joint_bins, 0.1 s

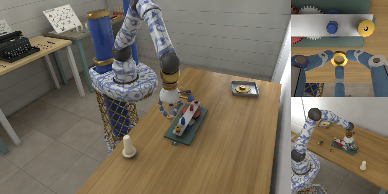R joints -12 30 -24 102 15 51 79, 515 -57 922, -1 0 -100, -15 -99 0, 27, tips 0 -21 146, 19 10 146, -18 11 146. Torso joints 516. Base. Camera 1027 -524 1504, -68 46 -57, 60 79 -8

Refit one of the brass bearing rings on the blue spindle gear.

130 131 135 116 123 135 108 22 128 128 128 128 128 128 128 128 128 128 128 128 128
